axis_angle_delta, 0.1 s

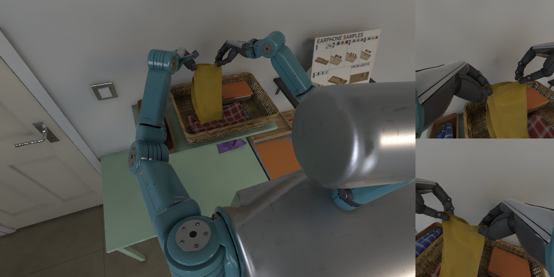R 644 -48 601, 12 57 -81, 99 0 14, 0, tips 15 44 123, 20 56 125, 4 53 124. L 643 58 601, 11 -62 -78, -99 0 -14, 0, tips 19 -43 122, 21 -56 124, 5 -47 124. Base. Camera -12 260 1095, 53 -24 -81, -33 -94 6

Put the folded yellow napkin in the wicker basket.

right position: 1.4 0.1 0.0; rotation: 0.11 -0.99 0.00 1.1; thumb: 0.2 1.3 -0.5; index: -0.1 -1.2 -0.5; middle: 0.0 -0.4 -0.2
left position: 1.4 0.1 0.0; rotation: 0.11 -0.99 0.00 1.1; thumb: 0.0 -1.8 -0.9; index: -0.1 1.2 -0.5; middle: 0.0 0.6 -0.4
base: 0.0 0.0 0.0
